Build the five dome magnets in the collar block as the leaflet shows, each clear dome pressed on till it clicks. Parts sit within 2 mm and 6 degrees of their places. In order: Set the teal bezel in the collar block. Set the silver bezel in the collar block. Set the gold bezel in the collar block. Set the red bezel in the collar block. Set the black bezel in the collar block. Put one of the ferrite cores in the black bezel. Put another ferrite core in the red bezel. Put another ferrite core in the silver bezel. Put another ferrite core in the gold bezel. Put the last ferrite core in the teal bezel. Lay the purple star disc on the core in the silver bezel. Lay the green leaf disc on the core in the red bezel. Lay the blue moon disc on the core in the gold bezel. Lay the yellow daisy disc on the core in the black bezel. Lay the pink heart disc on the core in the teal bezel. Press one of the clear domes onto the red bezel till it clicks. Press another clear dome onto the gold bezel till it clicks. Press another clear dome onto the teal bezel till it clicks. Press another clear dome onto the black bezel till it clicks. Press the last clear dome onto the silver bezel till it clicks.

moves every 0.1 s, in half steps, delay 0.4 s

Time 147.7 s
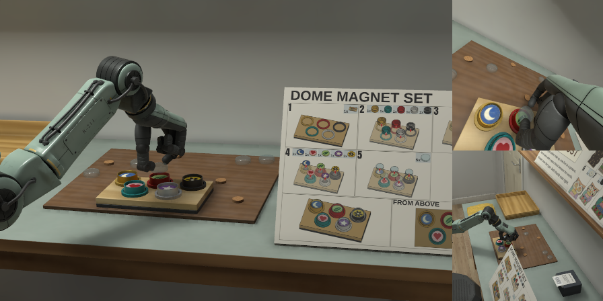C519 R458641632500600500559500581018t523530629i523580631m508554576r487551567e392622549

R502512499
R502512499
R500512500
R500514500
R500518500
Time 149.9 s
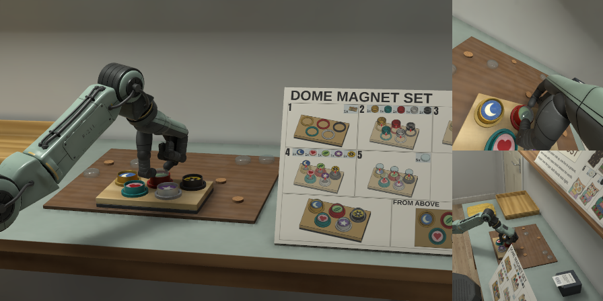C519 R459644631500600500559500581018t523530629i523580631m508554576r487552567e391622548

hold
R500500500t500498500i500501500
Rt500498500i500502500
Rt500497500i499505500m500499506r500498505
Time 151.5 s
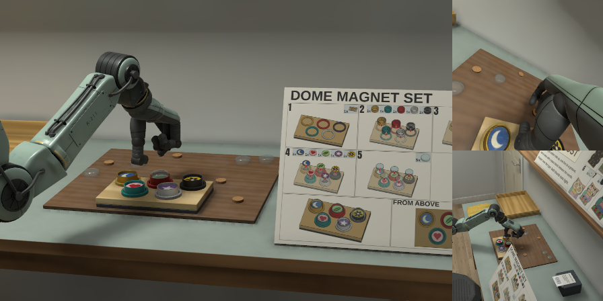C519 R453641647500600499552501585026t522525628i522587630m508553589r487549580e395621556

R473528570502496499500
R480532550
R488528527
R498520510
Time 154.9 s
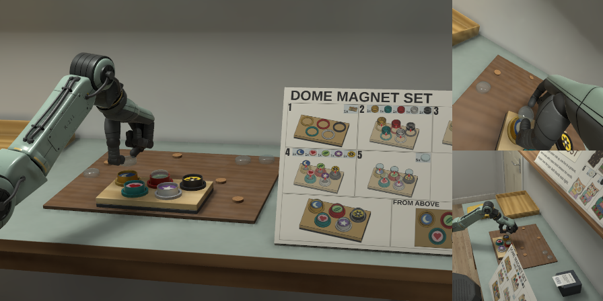C519 R441640641500600501547499588018t522530629i523581631m508553577r487551568e388623547

hold
R500506500
R502512499
R502514499
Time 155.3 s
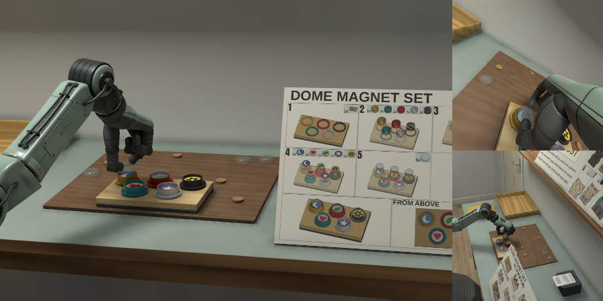C519 R440642636500600500547500588018t522530629i523581631m508554576r487551567e386623544

R500512500
R500514500
R500518500
R499524498
R500530500
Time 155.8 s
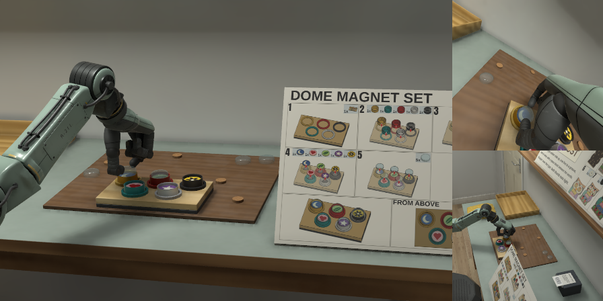C519 R441644636500600500547500588018t522530629i523581631m508554576r487551567e386623544

hold
hold
R501514502
R501504502
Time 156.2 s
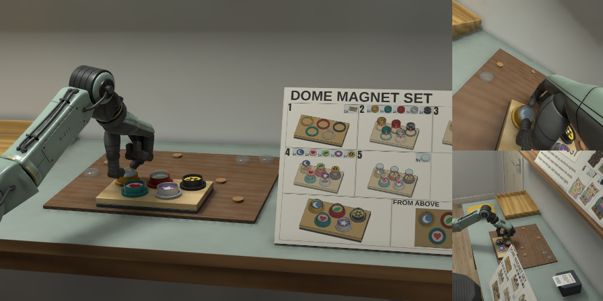C519 R441645636500600501547499588018t522530628i523581630m508554576r487551567e385623543

R501496502
R501492502
R500492500
hold
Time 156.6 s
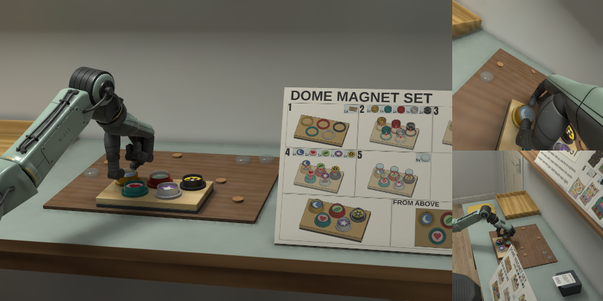C519 R441646636500600501547499588018t522530628i523581630m508554576r487551567e385623543

hold
hold
R501502502t500505498i501493498m500500499r500501500
R500504500t500502499i500498499m500500499r500501500
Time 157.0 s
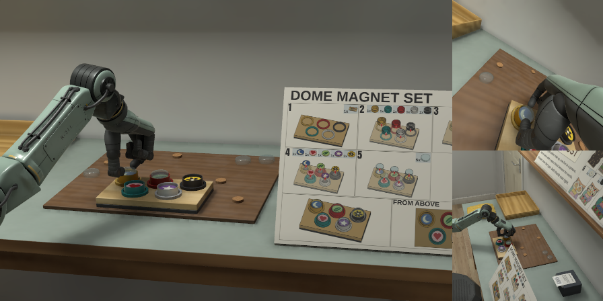C519 R441645636500600500547500588018t522530629i523580631m508554576r487551567e386623544

Rt500499500i500501500m500500501r500499500
R502504499m500500501r500499500
Rt500498500i500501500
Rt500498500i500503500m500500502r500500502
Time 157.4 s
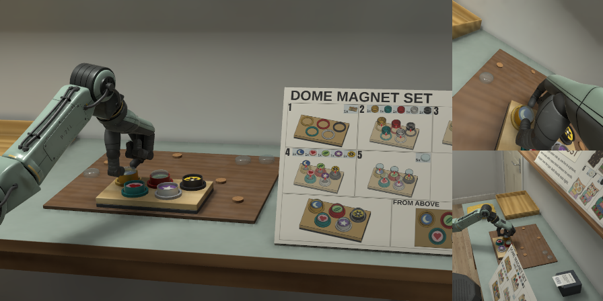C519 R441644636500600500547500588018t522530629i523580631m508554576r487551567e386623544

Rt500497500i500505500m500499506r500499506
Rt500498500m500498509r500497508
R498498501t500500499i500501500m500499509r500498508
R497492503t499498500i499502500m500500506r500499506
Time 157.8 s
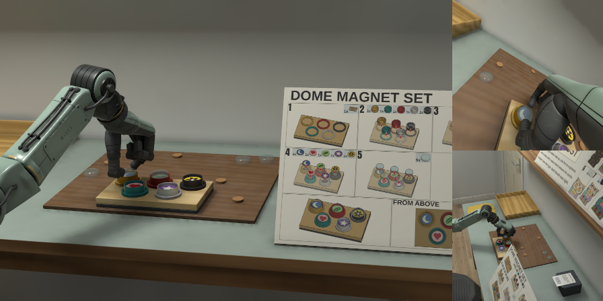C519 R441645636500600500547500588020t523529629i523581631m508554577r487551568e386623544

R491484510m500501504
R471484530500498500500t500498500r500500502
R454490550500496500500
R442498562500496500500
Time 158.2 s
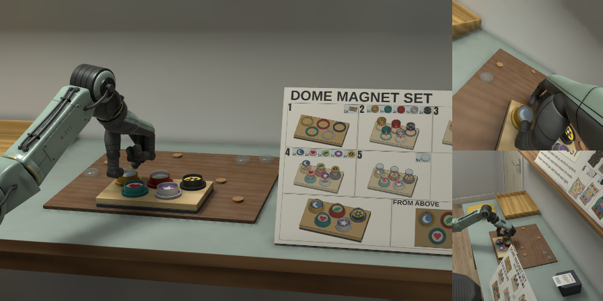C519 R441645636500600500547500588023t522527629i523586631m508552587r487548576e386623544

R434504569500494500500
R434514569500494500500
R439520565500496500500
R450528552503496501500
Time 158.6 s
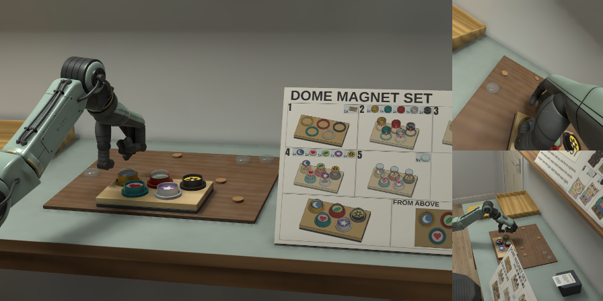C519 R434642644500600500546500589026t522525629i522587631m508553589r487548579e387623547

R464530537503496501500
R481528521
R492520508
R498512501
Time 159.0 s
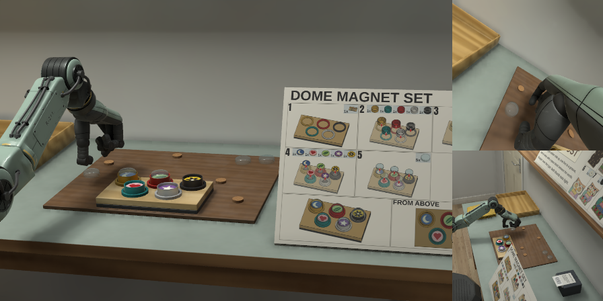C519 R421645657500600499543501590026t522525629i522587631m508553589r487548579e387622554

hold
hold
hold
R502508499
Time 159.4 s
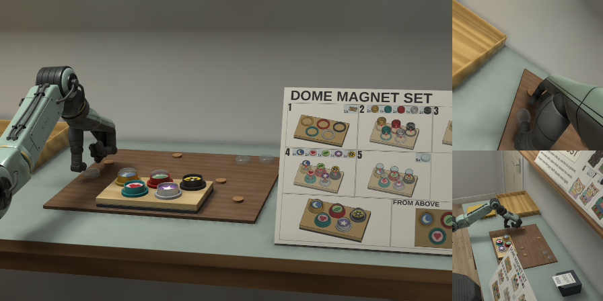C519 R416651663500600500541500591026t522525629i522587631m508553589r487548579e386622556

R503516501t500502500i500498499
R503516501t500505500i501495499
R500512500i501495500
R500506500t500504500i501495500
Ri500496500
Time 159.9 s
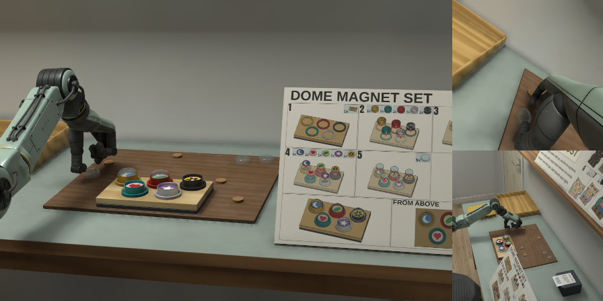C519 R416652663500600500541500591026t522525629i522587631m508553589r487548579e386622555

Rt500502500i500495500
Rt500498500i500499500
Rt500501499i500498499m500500499
Rt501504498i501495498m500499496r500500497
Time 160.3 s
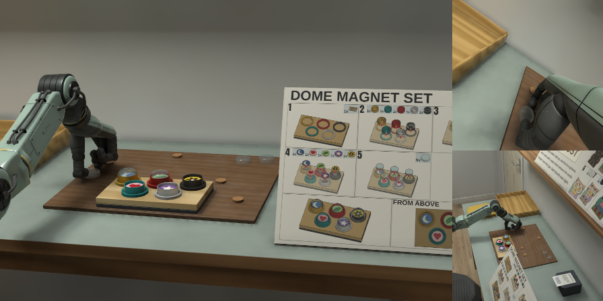C519 R416654663500600500541500591019t522529629i523582630m508553589r487548579e386622555

R500498500t500508498i501492497r500500496
R501484497t500507498m500500496
R504468494t500507498m500500496r500500496
R518452475m500500496
R534444453m500500496r500500497
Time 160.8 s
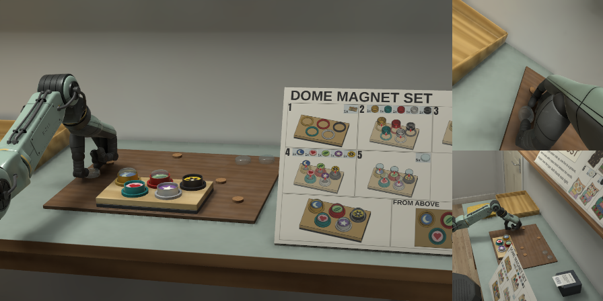C519 R416654663500600500541500591018t522529629i523580630m508553588r487548579e386622555

R547450432t500508497m500500496r500501497
R557462419
R561476413m500500497r500501497
R563486412
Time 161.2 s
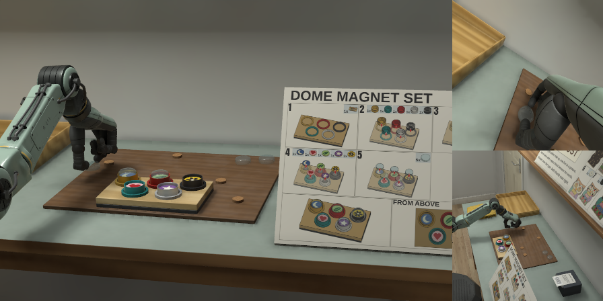C519 R418648661500600500541500591017t523530630i523580631m508552583r487548573e386622555

R562494411m500501498r500501498
R559500414
R553508425
R541516439m500501499r500502499
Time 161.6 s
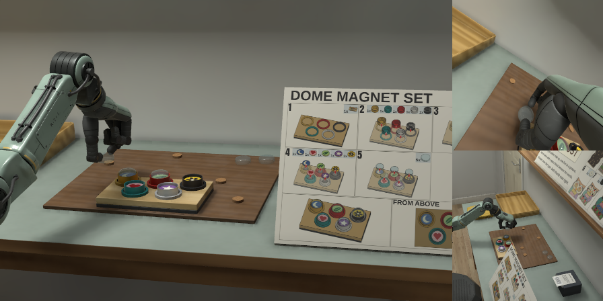C519 R429639644500600501541499591017t523530630i523580631m508552578r487549570e386623547

R527518460
R514516481
R506510493
hold
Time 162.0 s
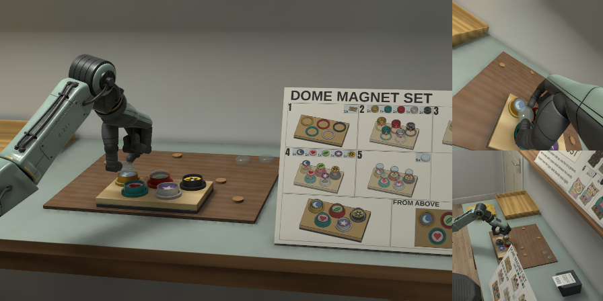C519 R442639626500600501541499591018t523530630i523580631m508553577r487550568e384623540

hold
hold
R502506499
R502512499
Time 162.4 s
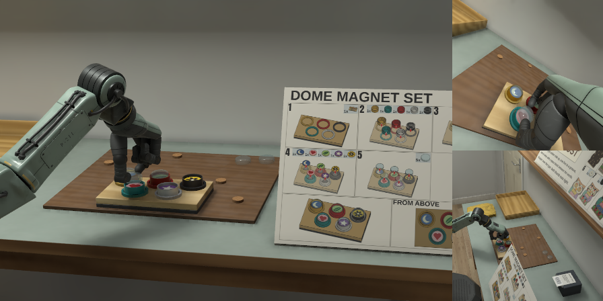C519 R446642620500600500541500591018t523530630i523580631m508554576r487552567e382623538

R502512499
R499512498
R499514498
R500518500
R500524500
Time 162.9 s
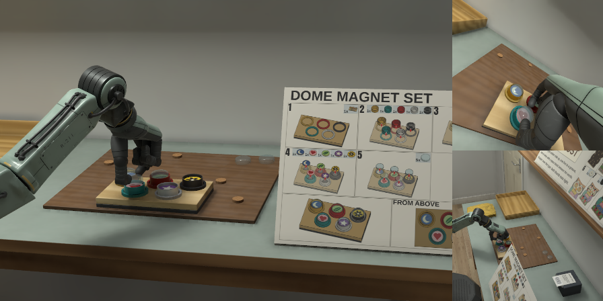C519 R446643620500600500541500591018t523530630i523580631m508554576r487552567e382623538

R498528501
hold
R500522500
R501512502
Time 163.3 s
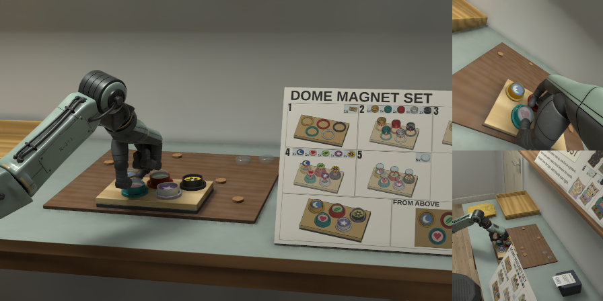C519 R446645620500600500541500591018t523530629i523580630m508554576r487552567e381623537

R501502502
R501496502
R501492502
R500492500
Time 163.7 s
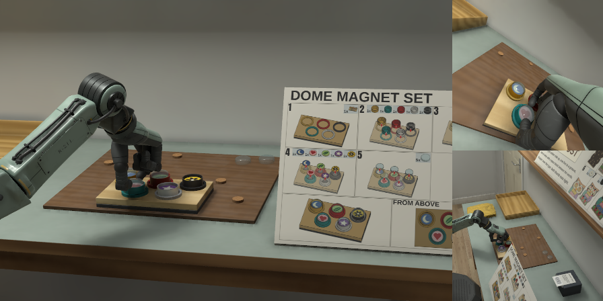C519 R446646620501600501541499591018t523530628i523581629m508554576r487552567e381623537

R500494500
hold
hold
R500502500500506500500t500506498i501494498
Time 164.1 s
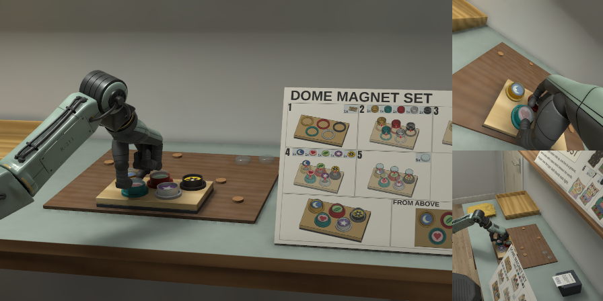C519 R446645620500600500541500591018t523530630i523580631m508554576r487552567e382624538

R500504500500510500500t500502499i500498499
Rt500499500i500501500
R502504499500502500500
Rt500498500i500501500
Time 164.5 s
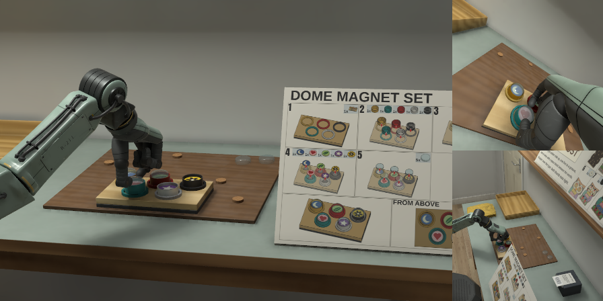C519 R446644620500600500541500591018t523530630i523580631m508554576r487552567e382623538

Rt500498500i500503500m500500501r500499501
Rt500497500i500505500m500499506r500498506
Rt500499500m500499507
R500498500t500500499i500501500m500500507r500499506
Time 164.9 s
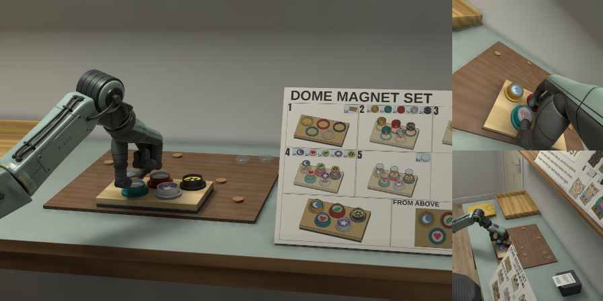C519 R447645620500600500545500589019t523529630i523581630m508554576r487552567e381623537

R503488503t499498499i499502500m500500507r500499506
R511478511500502500500m500499506r500499506
R530474531500504500500t500498500m500499505
R550474551500504500500
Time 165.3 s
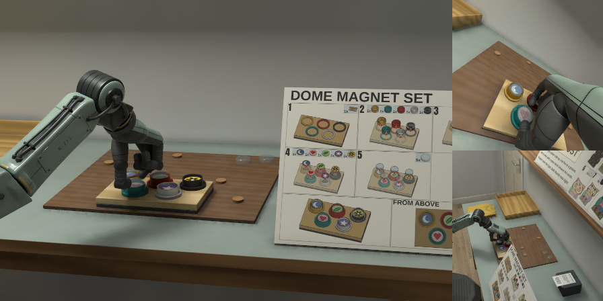C519 R447645620500600500546500589023t523527630i523585631m508553581r487550572e381623537

R562478563500506500500
R568484567500508500500
R570490568500508500500
R571494570502506499500
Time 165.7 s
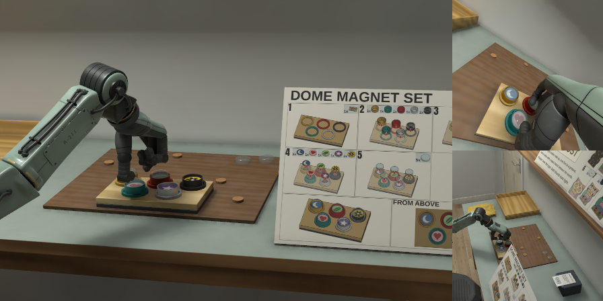C519 R450641623500600500547500588026t522525629i522587631m508552588r487549579e385623541

R571498570501508497500
R571502570501508497500
R571506570502508499500
R571508570502508499500
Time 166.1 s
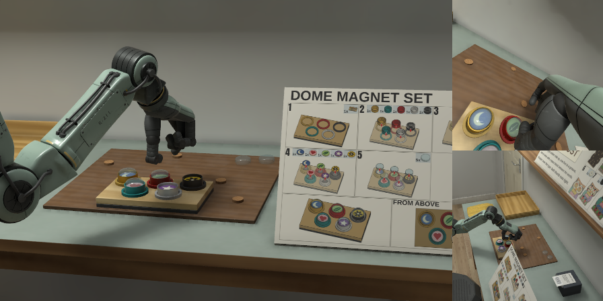C519 R464638638499600499551501586026t522525629i522587631m508552589r487549579e400620556

R570512568501508497500
R569516566503508497500
R564522564503506497500
R559528557501506497500
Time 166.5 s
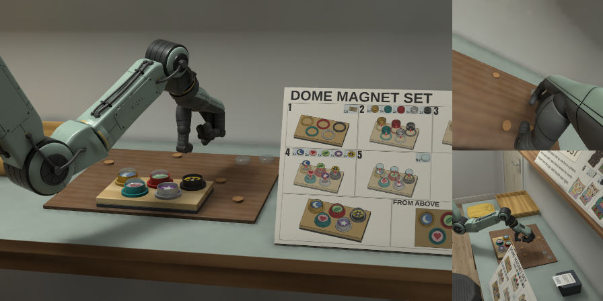C519 R480638654499600499556501583026t522525629i522587631m508552589r487549579e413613569

R548534547501506497500
R535540535503504497500
R520536522
R508526509
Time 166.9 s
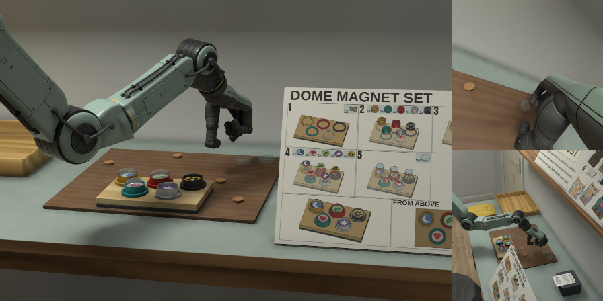C519 R494641667499600499560501580026t522525629i522587631m508552589r487549579e424603582

R503514501
hold
hold
hold
